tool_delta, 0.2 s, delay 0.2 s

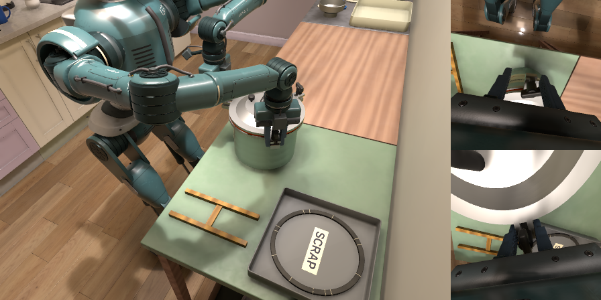R 108 566 608, 0 100 -1, 100 0 7, 29. L -53 535 798, 0 100 0, 49 0 87, 51. Base. Camera 1486, -4 70 71, 100 5 0

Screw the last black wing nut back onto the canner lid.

R500500500500500500471 L484516501500500500501 B500500500
